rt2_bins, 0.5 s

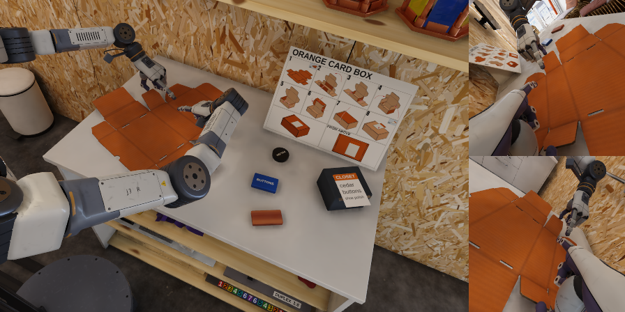R 649 -27 48, 1 9 -100, 4 99 9, 68, tips 16 11 108, 27 144 96, 6 44 74, -10 40 66, -21 39 60. L 654 217 49, 3 -9 -100, -24 97 -10, 67, tips 14 -11 108, 27 -143 97, 6 -44 74, -10 -40 66, -22 -39 59. Base. Camera 124 -576 823, 52 38 -77, 67 -74 8

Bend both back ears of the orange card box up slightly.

0 123 116 154 123 128 128 87 128 128 128 128 128 128 128 128 128 128 128 128 128 128 128 114 138 157 129 129 143 87 128 128 128 128 128 128 128 128 128 128 128 128 128 128 128 128 128 128
